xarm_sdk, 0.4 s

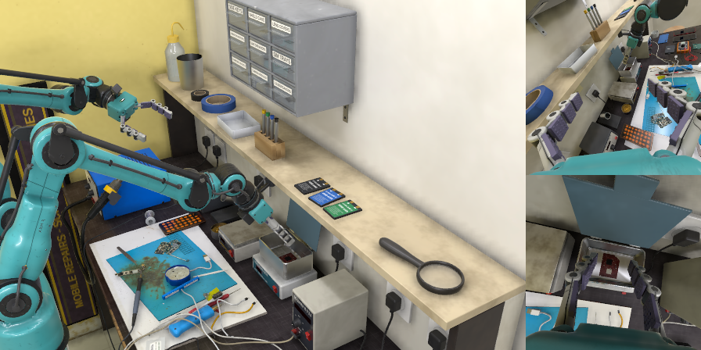R 704 -200 160, 56 0 -83, 1 -100 0, 60. L 518 202 374, 54 -76 -36, -84 -50 -19, 116. Camera 98 -1288 1035, 40 78 -48, 88 -48 -4
right.set_servo_cartesian([703.8, -199.7, 159.8, 179.9, -33.7, 0.4])
right.set_gripper_position(440)
left.set_servo_cartesian([517.9, 202.2, 373.6, -151.9, -66.1, -85.3])
left.set_gripper_position(850)

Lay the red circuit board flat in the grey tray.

right.set_servo_cartesian([720.4, -199.0, 94.8, 180.3, -37.0, -0.4])
left.set_servo_cartesian([518.6, 202.2, 373.2, -151.8, -66.1, -85.3])
